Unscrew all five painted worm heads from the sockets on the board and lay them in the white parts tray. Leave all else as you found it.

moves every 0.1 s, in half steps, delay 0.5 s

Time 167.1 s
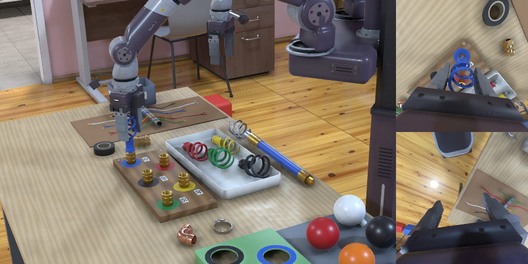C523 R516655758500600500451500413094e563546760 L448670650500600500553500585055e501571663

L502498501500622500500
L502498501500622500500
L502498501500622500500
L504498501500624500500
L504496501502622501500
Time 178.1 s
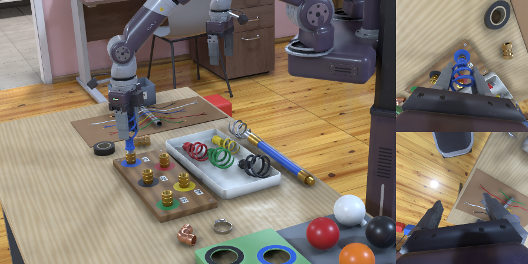C523 R515655758501600500451500413094e563546760 L447669650500600500541500591044e502570664

L504496501500622500500
L504496501500622500500
L502498501500622500500
L502498501500622500500
L502498501500624500500
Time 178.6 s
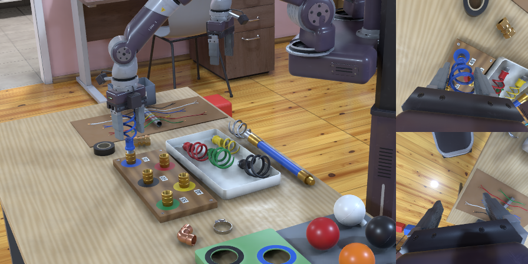C523 R515655758500600500451500413094e563546760 L447669650499600500583500555056e502571664

L504496501500624500500
L504496499501624498500
L503498499501624498500
L502498501502622501500
L504498501502622501500
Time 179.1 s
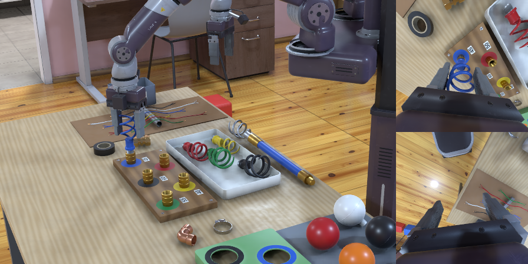C523 R515655758500600500451500413094e563546760 L447669650499600500586500450056e502571664

L504496501500622500500
L504496501500624500500
L502496501500624500500
L502498501499624502500
L502498501501622503500
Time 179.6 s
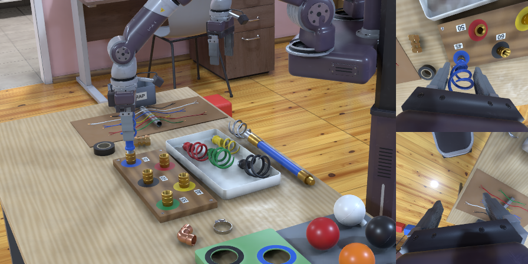C523 R515655758500600500451500413094e563546760 L447669650500600500503500400056e502571663

L504498501500624500500
L502496501500624500500
L502498501500624500500
L502498501502624501500
L504498501502614501482
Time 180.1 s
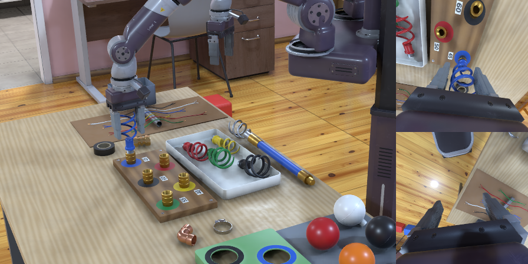C523 R515655758500600500451500413094e563546760 L447669650500600500411500454056e502571664

L504496501499570502500
L504496501499514502500
L505496498500450500500
L505496498498402499500
L505496498498380499492
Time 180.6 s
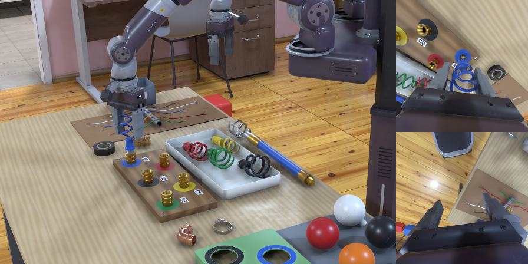C523 R515655758500600500451500413094e563546760 L447670650500600500427500568056e502571664

L507496498498374499500
L507496498498374499500
L508496496499376497500
L508496496499376497500
L508496496501376498500
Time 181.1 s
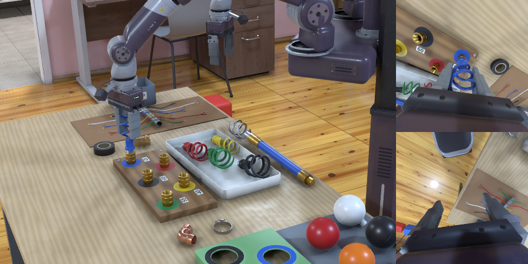C523 R515655758500600500451500413094e563546760 L447669651499600501432499574044e502571664

L510496497501374498500
L510496497501374498500
L510496497501376498500
L509496499501374498500
L509496499501374498500
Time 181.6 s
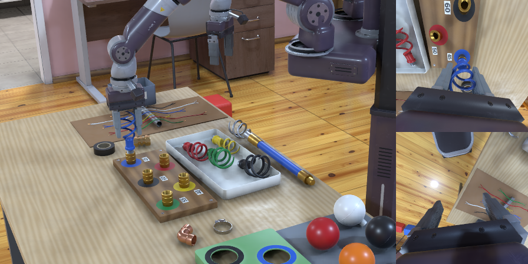C523 R515655758501600500451500413094e563546760 L447669651499600500408499461044e502571664

L509496499501376498500
L509496499501376498500
L509496499500376500500
L509496499500374500500
L509496499500372500500
